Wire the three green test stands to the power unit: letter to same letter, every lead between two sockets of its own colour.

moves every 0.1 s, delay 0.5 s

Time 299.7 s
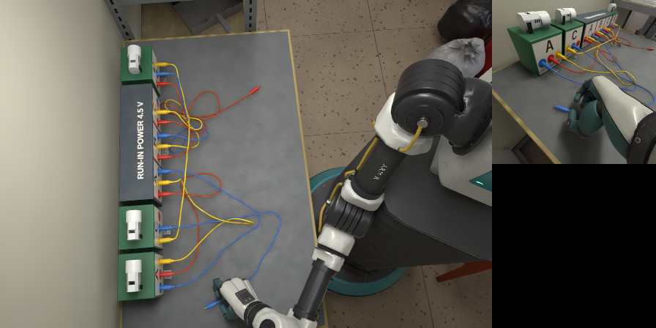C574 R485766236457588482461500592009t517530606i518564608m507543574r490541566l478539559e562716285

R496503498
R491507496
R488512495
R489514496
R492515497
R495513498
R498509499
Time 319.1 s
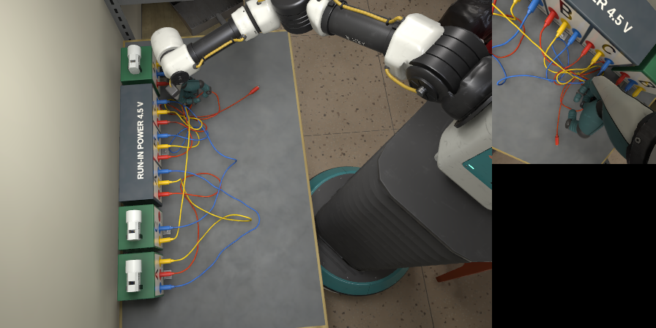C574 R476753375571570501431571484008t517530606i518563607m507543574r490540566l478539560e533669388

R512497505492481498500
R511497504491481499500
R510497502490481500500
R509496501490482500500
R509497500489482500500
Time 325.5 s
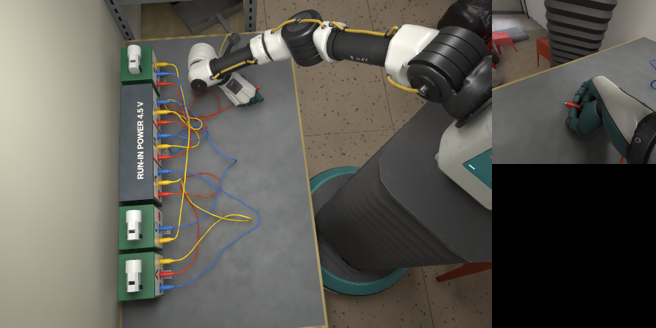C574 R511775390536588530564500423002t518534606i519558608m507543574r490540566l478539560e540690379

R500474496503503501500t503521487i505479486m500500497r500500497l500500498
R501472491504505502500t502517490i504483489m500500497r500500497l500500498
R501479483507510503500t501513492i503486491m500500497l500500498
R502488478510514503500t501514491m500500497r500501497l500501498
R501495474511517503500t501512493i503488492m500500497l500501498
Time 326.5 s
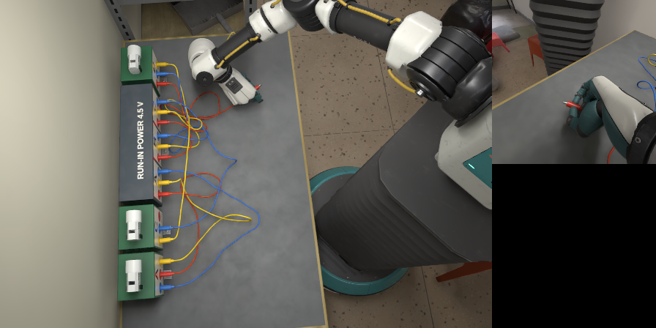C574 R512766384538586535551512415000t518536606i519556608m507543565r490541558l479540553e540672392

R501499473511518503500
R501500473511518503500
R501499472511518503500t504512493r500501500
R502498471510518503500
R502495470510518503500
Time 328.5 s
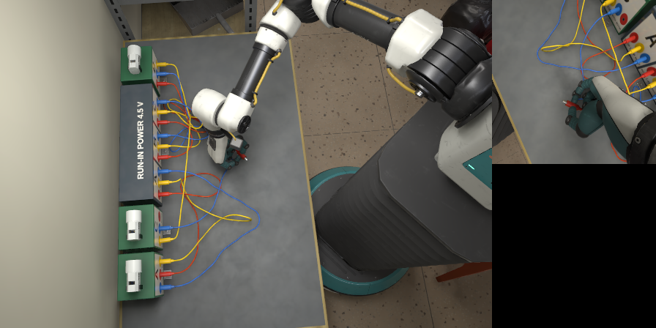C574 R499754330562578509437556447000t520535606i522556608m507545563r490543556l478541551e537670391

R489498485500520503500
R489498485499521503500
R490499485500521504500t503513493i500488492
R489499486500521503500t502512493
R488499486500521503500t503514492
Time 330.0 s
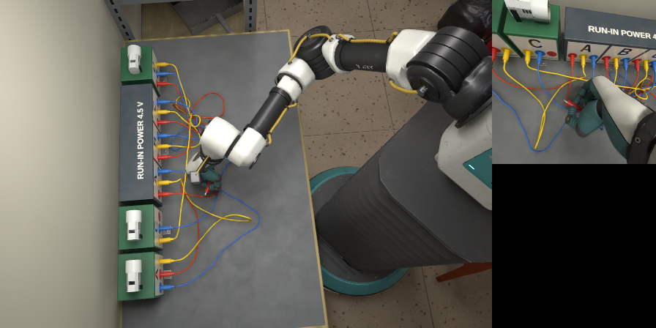C574 R478753307526585455417544535000t521536605i519556608m507545563r490543556l478541551e550704372

R490500489501521502500
R490500489501521501500
R490501489501521501500
R490501489501521501500
R490502490501521502500
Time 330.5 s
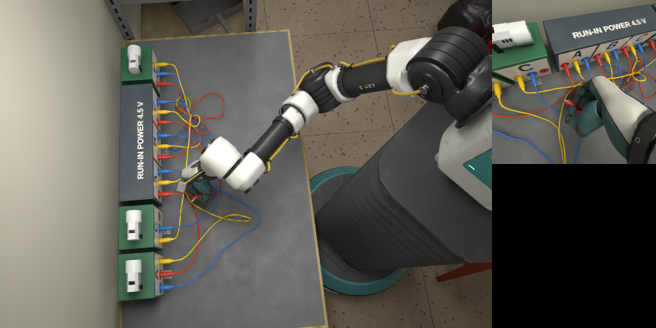C574 R472753301506587451433540563000t521537605i519556608m507545563r490543556l478541551e552713354

R489503490501521502500t501523483i506477482
R488504489501521502500t500525483i506476481
R487505489502521502500
R487506490502519502500
R487511492502516502500
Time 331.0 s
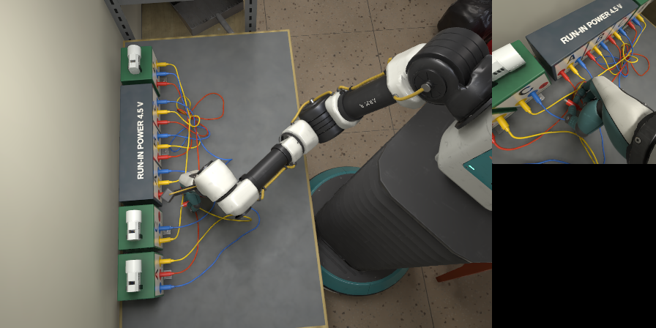C574 R466754297488587452457539582000t522537605i519556608m507545563r490543556l478541551e552716340

R487517494501512501500
R490518496501507501500t502522484i506477483
R493514498t502524482i506475481
R497508500
Rt502522484i505477483m500501500
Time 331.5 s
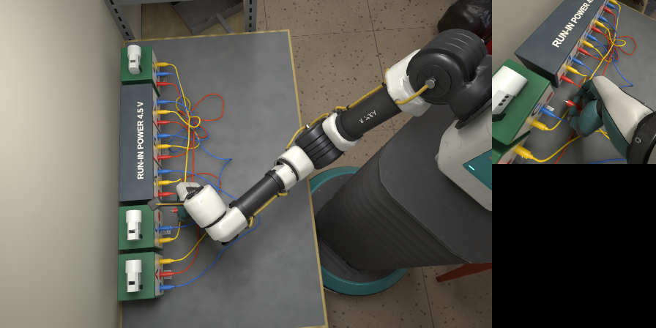C574 R458758292469588463489536593000t519537606i518556608m507545563r490543556l478541551e547713321

Rt502519488i505480487m500501498r500501498l500501499
Rt501515491i503483490
Rt501512493i503486492m500500499
Rt501513493m500500501r499500500
hold
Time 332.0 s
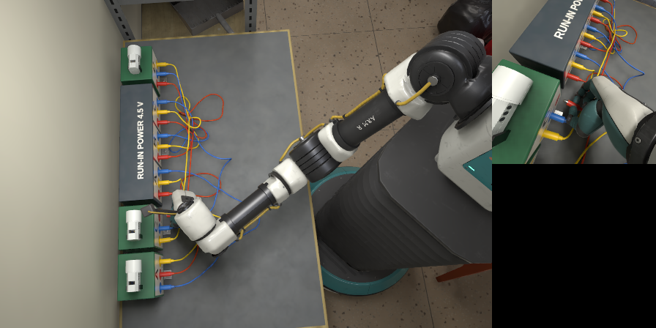C574 R453765291465588467497534594000t519537606i518556608m507545563r490543556l478541551e544711316

R501499500
hold
hold
R501498500
hold
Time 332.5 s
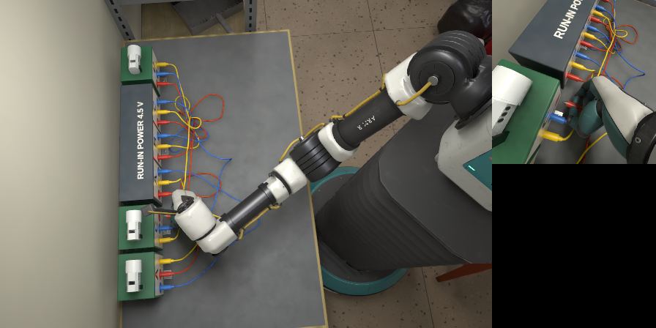C574 R453765291465588467497534594000t518536607i518556609m507546561r490544555l478542550e545711316

hold
Rr501500501l501499501
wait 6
R501498500
hold
hold
hold
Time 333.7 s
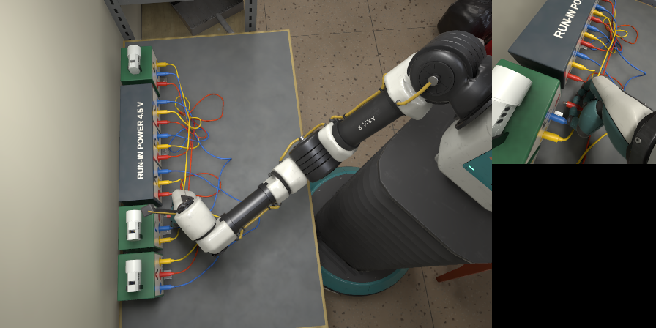C574 R453766291465588467497534594000t518536607i518556609m507546562r490543556l478542551e544711316

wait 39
R498497500500499498500
R495497500500499497500
R493497500
R495499500
R496498499
R497497499
R497497499
R496497498t502516490i503483489
Rt503519488i504481487
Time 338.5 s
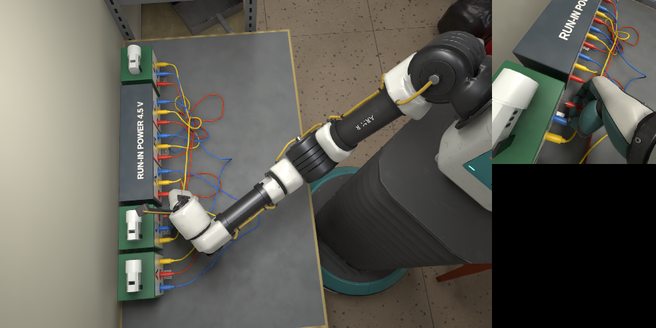C574 R451766291468589467497534594000t518536607i518556609m507546562r490543556l478542551e541709315

Rt504521486i505479485
Rt504523484i505477482
Rt505525482i506475480
Rt505526481i506474479
R498497499
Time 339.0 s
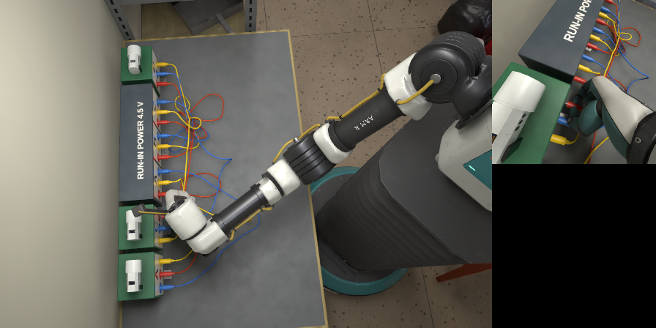C574 R450765291468589467497534594000t517536606i519556609m507546562r490543556l478542551e540708314

R496497498
R494496497
R492496496
R491495496
R490495495
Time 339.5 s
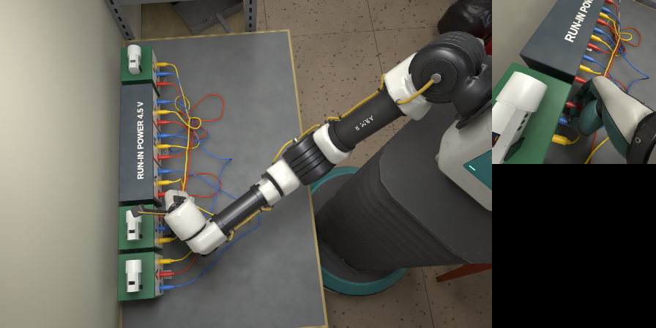C574 R449765291468589467497534594000t517537606i518557609m507546562r490543556l478542551e540707314

R491495494
R489495493
R489494493
R489494493
R493496496
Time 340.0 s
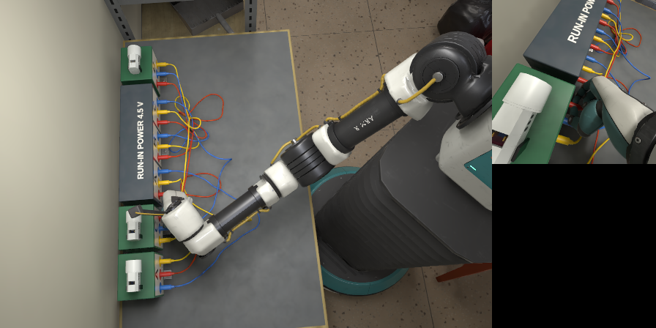C574 R448765290468589467498534594000t516537606i518557609m507546562r490543556l478542551e538705312

R501497500
R504498502
R504498501
hold
Rt506523483i506474480
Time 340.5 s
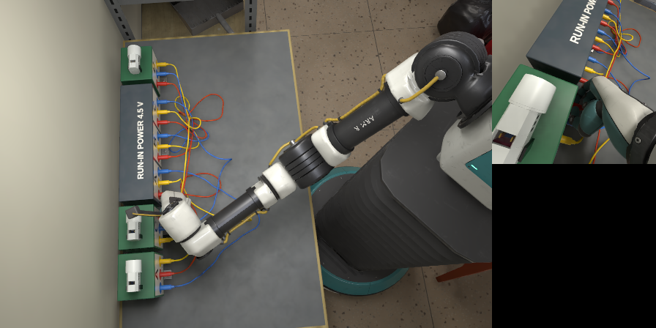C574 R447765290469589467498534594000t514539605i518558609m507546562r490543556l478542551e537704311

Rt505520487i505477484r499500499l500501499
Rt505517488i505479486m500500499
Rt504513492i503484490m500499502r500499501l500500501
Rt503503497i501495496m500498507r500498506l501498503
Rt502496500i500503498m500499507r500498509l501498507
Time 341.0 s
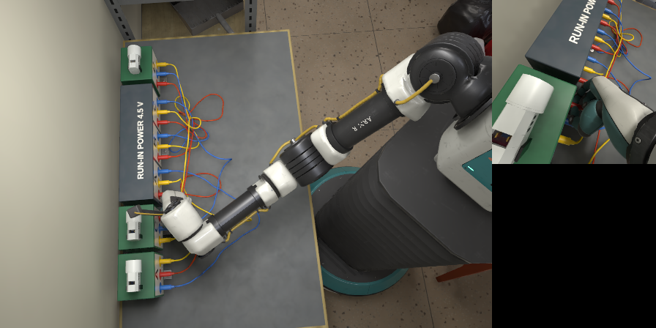C574 R447765290468589467497534594000t515538606i519558609m507546562r490543556l478542551e539706313

Rt501496500i499505499m500498508r500499506l501498505
Rt501496500m500500503r500500503l500499503
R502498500i499503500m500500502r500500504l500500502
R507499501t500499500i500501500m500500502r500500505l500500502
R512499503i500499500m499500502r500500505
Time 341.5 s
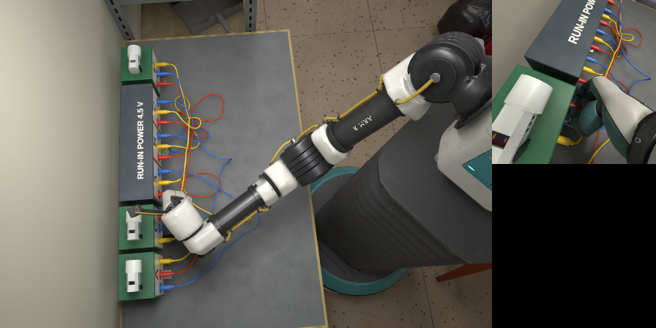C574 R448765290468589467497534594000t516536606i519557609m507544566r490541559l478541552e539706313

R516499503m499500502l500500501
R515498503m500501502r500500502l501500501
R510498502r500500499
R505498501r500500498
hold
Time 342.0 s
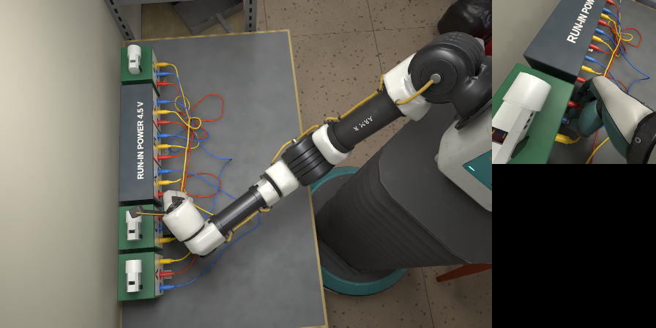C574 R450765290468589467497534594005t518532606i518562608m506543573r490540568l478539558e541708314

Rr500500498
hold
R503493502t499488500i499512499
R507485504t498482502i498518501
R514477506501499500500i498515501
R522470507503498500500
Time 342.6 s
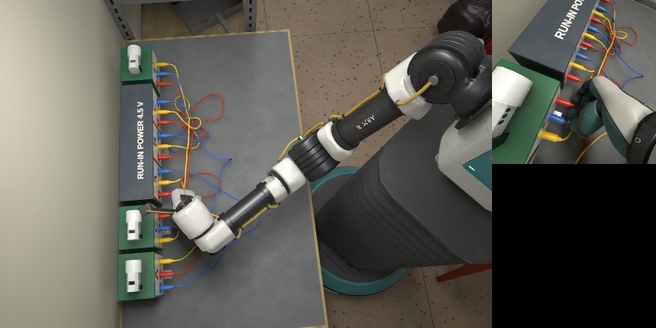C574 R454765291468589467497534594005t517532606i518561608m506544574r490541567l479539559e544711316

R528466507506494501500
R533465505511490501500
R535466503514487501500
R535466502516486502500
R532470502515487503500
